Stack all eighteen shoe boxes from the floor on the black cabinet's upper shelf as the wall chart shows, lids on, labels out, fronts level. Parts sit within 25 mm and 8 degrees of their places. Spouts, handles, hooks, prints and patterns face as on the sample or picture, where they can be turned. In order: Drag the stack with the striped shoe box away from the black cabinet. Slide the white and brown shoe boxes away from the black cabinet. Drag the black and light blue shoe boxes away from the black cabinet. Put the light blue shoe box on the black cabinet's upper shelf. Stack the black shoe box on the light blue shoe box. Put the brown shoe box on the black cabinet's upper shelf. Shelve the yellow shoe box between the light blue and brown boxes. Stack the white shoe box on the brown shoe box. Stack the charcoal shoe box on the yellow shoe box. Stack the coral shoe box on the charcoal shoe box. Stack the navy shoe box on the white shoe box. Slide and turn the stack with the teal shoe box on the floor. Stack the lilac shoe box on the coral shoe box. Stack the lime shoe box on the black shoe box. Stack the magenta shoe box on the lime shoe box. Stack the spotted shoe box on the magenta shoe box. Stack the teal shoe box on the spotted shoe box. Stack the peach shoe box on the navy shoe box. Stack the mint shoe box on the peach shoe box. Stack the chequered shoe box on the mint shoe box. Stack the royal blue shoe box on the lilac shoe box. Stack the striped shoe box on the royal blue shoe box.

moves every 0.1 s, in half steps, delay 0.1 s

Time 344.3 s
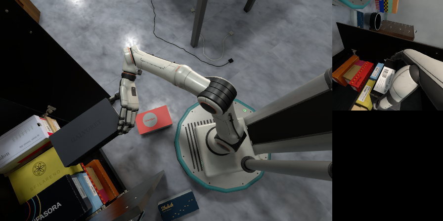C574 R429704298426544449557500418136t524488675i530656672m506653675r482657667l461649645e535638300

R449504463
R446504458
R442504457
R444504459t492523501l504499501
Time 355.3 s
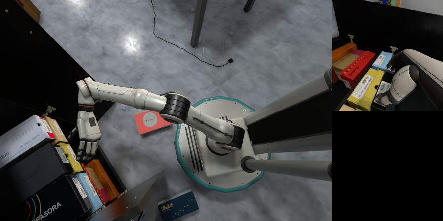C574 R386715264433544440567500425103t522504677i530629678m506629678r482630672l461632653e502661296

hold
R516506500501494498500t500497500i500503500m500503500r500503500l500502499
R535514499505488497500t500491500i500509500m500509500r500508500l500507497
R553522499509482494500t500486500i500510500m500514500r500512500l500511495
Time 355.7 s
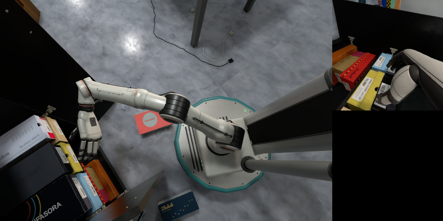C574 R389716264436545438569500428107t522502677i530631678m506630678r482632672l461633652e502661296

R570528499510478491500t500484498i500514499m500516500r500515500l500512494
R583536503512472491500t500485495i500516496m500517497r500517497l501508496
R591538510514470490500t500484492i500517492m500517493r500517494l500512493
R591538516516468490500t500483491i500515492m500514492r500515492l499516489
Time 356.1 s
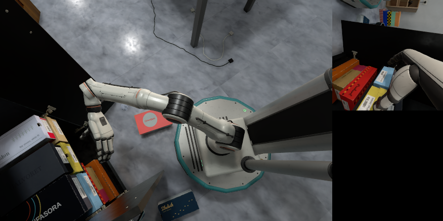C574 R405723265449553432580502441136t522483674i530650676m506652676r482652671l461647646e504658295

R590540520518468489500t500483491i500514491m500512491r500514490l499518486
R589542527518466489500t497489494i500512492m500511492l500511491
R586542530518466489500t498495496i500507494r500507495l500505495
R584544536518466489500t500498498
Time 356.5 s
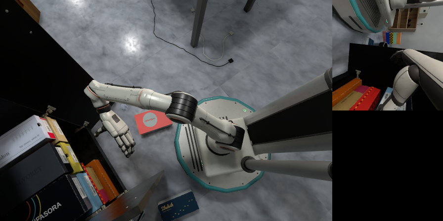C574 R425733269468564430592503461136t520464664i530668664m506668665r482668660l460666631e508654295

R581544541518466491500
R576544547521466493500l499503497
R573544550521466495500
R566546555520466497500
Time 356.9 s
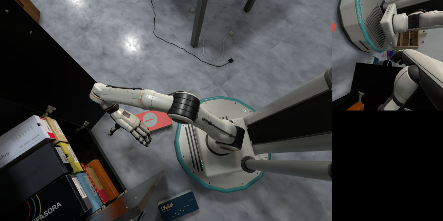C574 R443743279487574434599504484136t521462662i530669663m506670664r482671659l461663634e510652294

R560548559520466497500
R555548562520466499500
R549548564521466501500
R544550567521466501500
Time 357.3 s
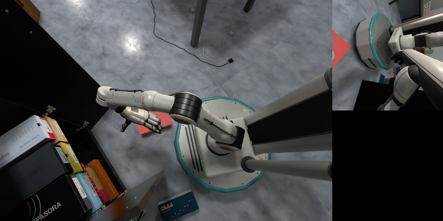C574 R457754292502582443599504509136t521462662i530669663m506670664r482671659l461664633e511651294

R536552567521468503500
R527552567522468505500
R522554569520466505500
R515554568520466505500
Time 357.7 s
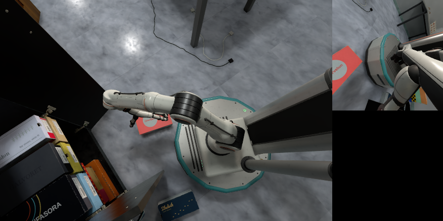C574 R464766307511589456594505534136t521462662i530669663m506670664r482671659l461664633e511651293

R509556568520468507500
R502556565519468512500
R495556561518468512500
R488556557518468512500
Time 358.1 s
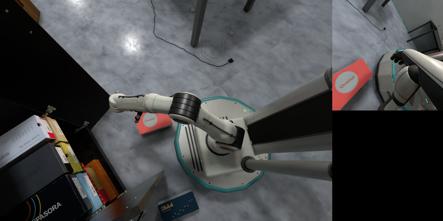C574 R466778323514594471583505556136t521462662i530669663m506670664r482671659l461664633e510652294

R483560556518466512500
R478558551516468514500
R473560548515468517500
R467560541515468517500
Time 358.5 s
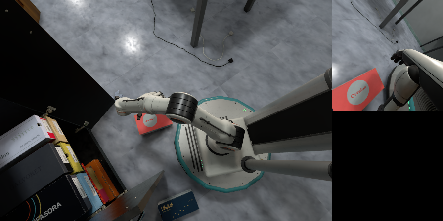C574 R461792335511598484566505575136t521462662i530669663m506670664r482671659l461664633e508654295

R464560536513468517500
R458560529513468517500
R457560525511468518500
R453560518509468520500
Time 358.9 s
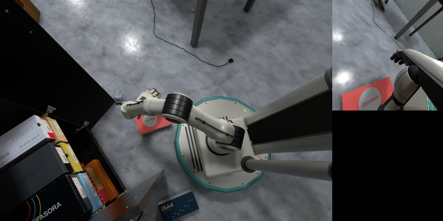C574 R453805343503600493545505589136t521462662i530669663m506670664r482671659l461664633e504659296

R452558512507468521500
R453554504507470519500
R460548496504474517500
R469538491502480514500
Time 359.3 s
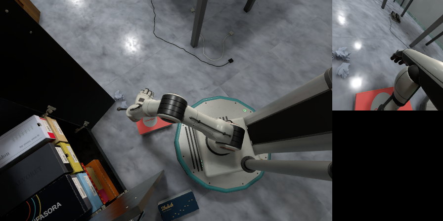C574 R442818346491600497523505597136t521462662i530669663m506670664r482671659l461664633e499665297

R477526491501486510500
R488514495501492506500
hold
hold
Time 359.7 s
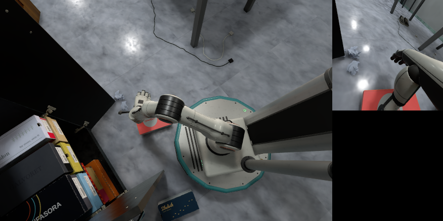C574 R438823344486599496513506599136t521462662i530669663m506670664r482671659l460664633e497669298

hold
hold
R498498500
hold
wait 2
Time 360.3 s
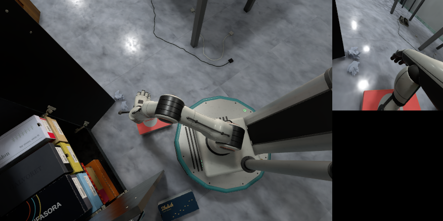C574 R438823344486599496513506599136t521462662i530669663m506670664r482671659l460664633e497669298

B498498503
B490494512
B480487524
B470480537
B462474548
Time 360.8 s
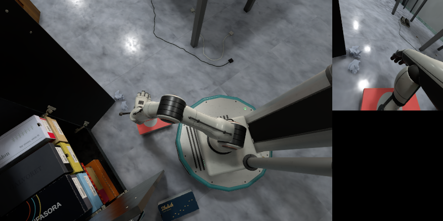C574 R439823342486599496510506599136t521462662i530669663m506670664r482671659l460664633e500669298

B456469555
B451466561
B449463565
B448463567
